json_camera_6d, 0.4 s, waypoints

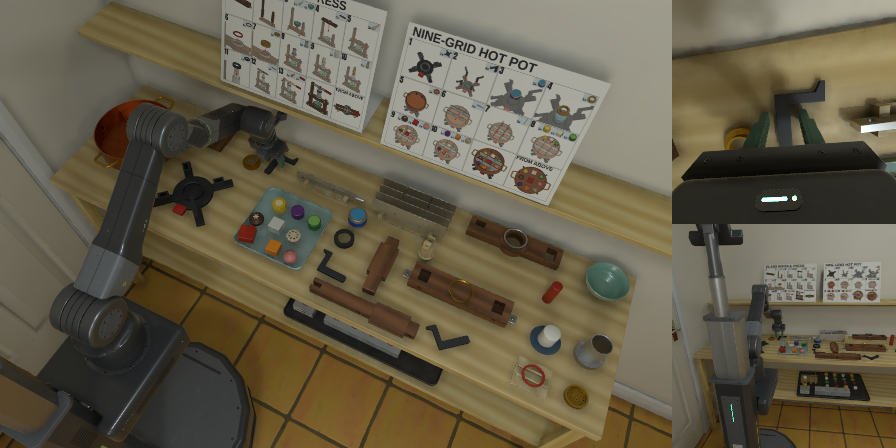R -195 -203 1689, 10 37 92, 87 42 -27, 42. Base. Camera 1336, 0 -53 -85
{"arm": {"position": [-0.195, -0.203, 1.689], "rotation": [0.488, -0.828, 0.276, 0.867, 0.422, -0.266], "gripper": 0.042}, "base": [0.000, 0.000, 0.000]}

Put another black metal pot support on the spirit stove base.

{"arm": {"position": [-0.194, -0.204, 1.688], "rotation": [0.488, -0.828, 0.278, 0.867, 0.422, -0.266], "gripper": 0.002}, "base": [0.000, 0.000, 0.000]}
